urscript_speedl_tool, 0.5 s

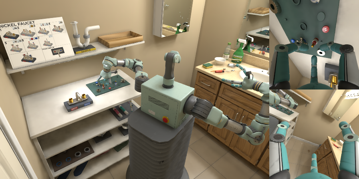R 628 567 1034, -52 9 85, 85 4 52, 142, tips 0 -82 147, 71 41 147, -71 41 147. L -276 787 1356, -27 93 24, 79 36 -50, 34, tips 0 25 133, 22 -12 133, -22 -12 133. Base. Camera 861, -1 54 84, 100 1 0

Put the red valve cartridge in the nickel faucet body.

speedl(in_tool([0.000, 0.000, 0.001, 0.00, 0.00, 0.00]), a=5) # right
rq_move(0) # right
set_thumb([0.000, 0.000, 0.000]) # right
set_index([0.000, 0.000, 0.000]) # right
set_middle([0.000, 0.000, 0.000]) # right
speedl(in_tool([0.000, -0.002, 0.064, -0.54, -0.08, 0.00]), a=5) # left
rq_move(193) # left
set_thumb([0.000, 0.000, 0.000]) # left
set_index([0.000, 0.000, 0.000]) # left
set_middle([0.000, 0.000, 0.000]) # left
set_base([0.000, 0.000, 0.000])
